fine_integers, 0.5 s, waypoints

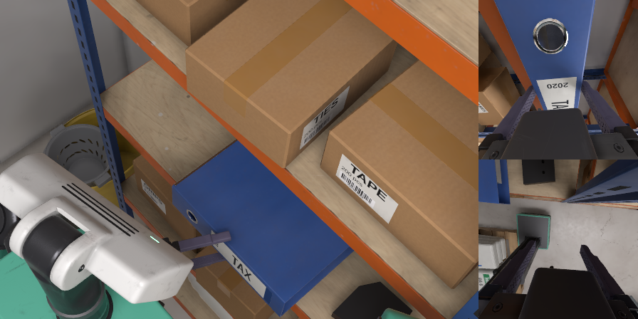R 301 -290 1211, 0 0 -100, 0 -100 0, 80. L 357 78 987, 90 -44 -4, 4 0 100, 80. Camera -20 -316 2280, 36 35 -87, 74 -68 3
30120,-28993,121062,-31409,3,20,8000,35747,7807,98698,14140,8971,8397,8000

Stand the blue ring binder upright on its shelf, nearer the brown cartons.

30101,-29017,121035,-31417,3,14,8000,37131,7731,98686,14140,8926,8429,6761
